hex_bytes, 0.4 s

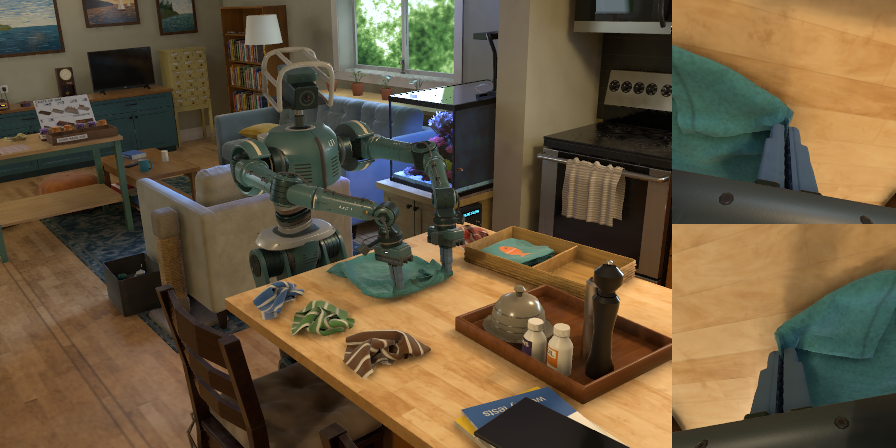R 138 795 1710, 14 99 -7, -59 14 80, 3. L 292 799 1824, 2 99 -16, 58 -14 -80, 3. Base. Camera 843, -2 33 94, 100 5 0

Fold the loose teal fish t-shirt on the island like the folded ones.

80F7668F38307FD7F9F8F81689F8FD7DD7FB804FDB800800800
